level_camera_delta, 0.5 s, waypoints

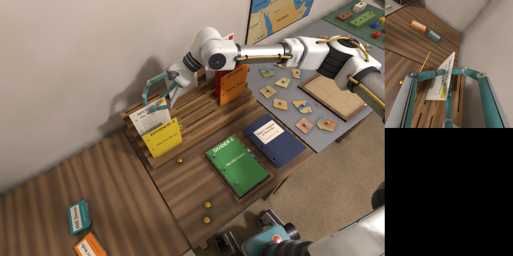R -199 581 474, -74 63 -24, -41 -13 90, 19, tips 0 -16 199, 14 8 200, -14 8 199. Base. Camera 1607, -7 84 54, 100 9 0

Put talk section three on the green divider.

R500505500500500500481t500509500i490495500m508496500 B500500500
